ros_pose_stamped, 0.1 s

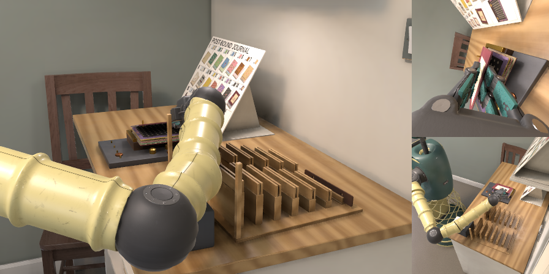R 654 245 103, -16 91 -39, 7 -38 -92, 13. Base. Camera 505 -993 463, 17 93 -31, 98 -18 0
pose: {position: {x: 0.6541, y: 0.2454, z: 0.1031}, orientation: {x: -0.829, y: -0.073, z: 0.051, w: 0.552}}
gripper: {position: 0.0130}
base: {forward: 0.0000, left: 0.0000, turn_left: 0.000}

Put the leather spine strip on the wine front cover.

pose: {position: {x: 0.6565, y: 0.2360, z: 0.1069}, orientation: {x: -0.829, y: -0.073, z: 0.051, w: 0.551}}
base: {forward: 0.0001, left: 0.0001, turn_left: 0.000}
